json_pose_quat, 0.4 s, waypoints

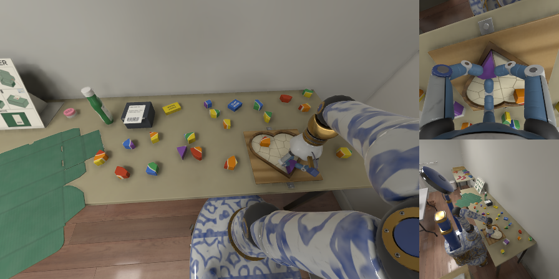R 254 -163 33, -1 0 -100, 70 71 -1, 22, tips 0 -21 133, 16 9 133, -16 9 133. Base. Camera 13 146 534, 59 -4 -81, -6 -100 0
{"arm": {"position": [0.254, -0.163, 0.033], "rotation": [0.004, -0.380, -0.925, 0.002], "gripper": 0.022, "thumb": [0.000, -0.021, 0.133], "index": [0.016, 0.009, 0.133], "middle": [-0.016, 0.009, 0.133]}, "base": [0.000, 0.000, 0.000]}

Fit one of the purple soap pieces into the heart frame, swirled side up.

{"arm": {"position": [0.254, -0.163, 0.031], "gripper": 0.026, "thumb": [0.000, -0.023, 0.133], "index": [0.018, 0.010, 0.133], "middle": [-0.018, 0.010, 0.133]}}
